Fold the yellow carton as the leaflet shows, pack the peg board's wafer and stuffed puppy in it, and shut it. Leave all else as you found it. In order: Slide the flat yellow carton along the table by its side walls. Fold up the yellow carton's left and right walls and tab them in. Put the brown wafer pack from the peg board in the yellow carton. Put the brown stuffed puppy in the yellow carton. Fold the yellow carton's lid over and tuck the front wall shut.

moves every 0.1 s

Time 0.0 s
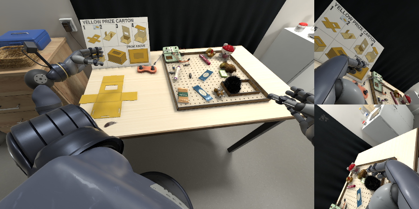C551 R593557312460512591591518538096t515488623i521606624m504606625r487607622l472604602e601610210 L441562372594510532532498405096t515512623i521394624m504394625r487393622l472396602e420616280 E538552

hold
Lm500502500
Li498500500m500519499r500511501l500502501
Li496500500m500544485r500542494l502524507
Li495500500m502554462r502563467l506554496
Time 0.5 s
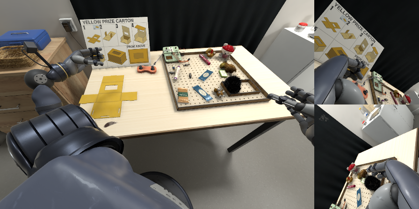C551 R593557312460512591591518538096t515488623i521606624m504606625r487607622l472604602e601610210 L441562372594510532532498405084t515512623i518395624m504430616r487426619l473413608e420616280 E538552

Lm502539457r503549448l507560467
Li498500500m502515471l504536455
Lm501504488l501509467
Lm500501494r500500496l500499488
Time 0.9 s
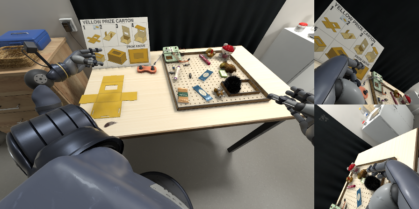C551 R593557312460512591591518538096t515488623i521606624m504606625r487607622l472604602e601610210 L441562372594510532532498405071t515512623i515395624m506456579r490461571l478462565e420616280 E538552

Lm500500496r500499495l501500495
Rm500498500 Ll501499496
Ri498500500m500481499r500489501l500498501 Lr500500498l501500498
Ri496500500m500456485r500458494l502476507 Lr500500499l500499499
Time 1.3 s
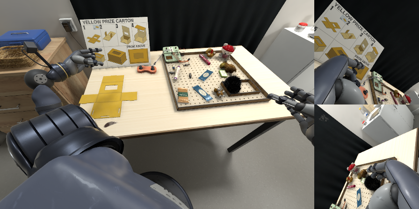C551 R593557312460512591591518538096t515488623i521606624m504600625r487604622l472604603e601610210 L441562372594510532532498405072t515512623i515394624m506456575r490460566l479461560e420616280 E538552

Ri495500500m502446462r502437467l506446496
Rm502461457r503452448l507440467
Ri498500500m502484471l505464455
Rl501491467
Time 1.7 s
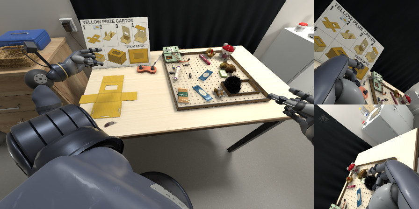C551 R593557312460512591591518538072t515488623i515605624m506543580r490540572l479537569e601610210 L441562372594510532532498405072t515512623i515394624m506456575r490460566l479461560e420616280 E538552

Rm500499494l500501486
Rm500500495r500500498l500501496
R500498500r500500496l500501497 L500498500
R500493500r500500498e500493500 L500493500e500493500
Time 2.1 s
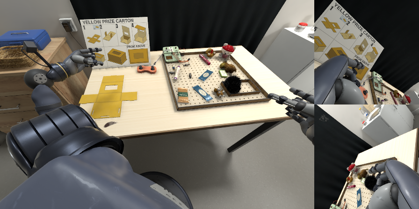C551 R593556312460512591591518538072t515488623i515606624m506543574r490540568l478539560e601610210 L441562372594510532532498405072t515512623i515394624m506456575r490460566l479461560e420617280 E538552

R500487500r500500498e499486499 L500487500e501486499
R500481500e499481499 L500481499e501480499
R500476499e501478502 L500476499e499478501
R500473500e504476504 L500473500e496476503
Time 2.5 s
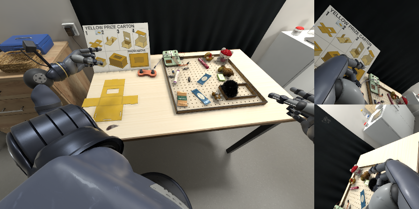C551 R593555312460512591591518538072t515488623i515606624m506543574r490540567l478539560e601611211 L441561372594510532532498405072t515512623i515394624m506456575r490460566l479461560e420617280 E538552

R500476500e503477503 L500476501e498478502
R500479500e501479501 L500479500e500480501
R500480500e500480500 L500480500e500480500
R500481500e499481499 L500481500e501480499
